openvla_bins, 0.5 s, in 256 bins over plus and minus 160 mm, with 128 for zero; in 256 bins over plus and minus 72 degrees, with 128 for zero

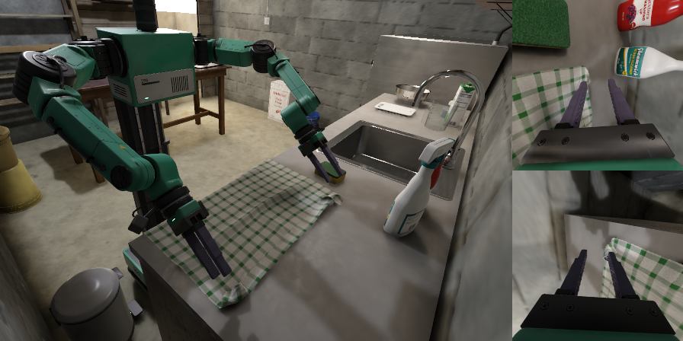R -72 191 489, 55 83 -6, -53 41 74, 40. L 242 15 801, 55 83 -6, 54 -41 -74, 40. Camera 1411, 5 -85 -53

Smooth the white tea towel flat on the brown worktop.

129 109 116 128 128 128 128 129 110 116 128 128 128 129
